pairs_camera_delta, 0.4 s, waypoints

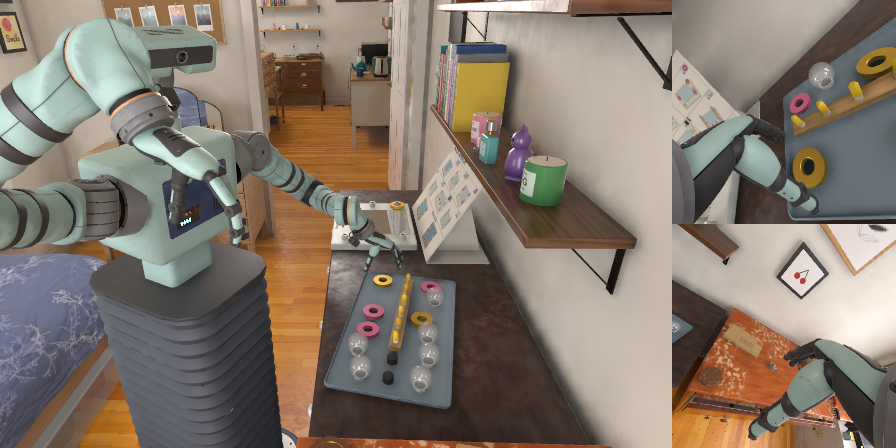R -149 1 513, 2 90 43, 88 19 -44, 81, tips 13 -10 103, 18 89 104, 3 90 105. L 132 120 1259, 2 90 43, -98 10 -15, 81, tips 12 9 104, 18 -86 105, 3 -87 105. Base. Camera 713, -2 -90 -43

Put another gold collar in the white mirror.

R: position x=+0 y=+0 z=+0 | L: position x=+1 y=+32 z=+16 grip=-11 thumb thumb_x=+0 thumb_y=-7 thumb_z=+1 index index_x=+0 index_y=+3 index_z=+0 middle middle_x=+0 middle_y=+10 middle_z=+0 | base forward=+0 left=+0 turn_left=+0.0
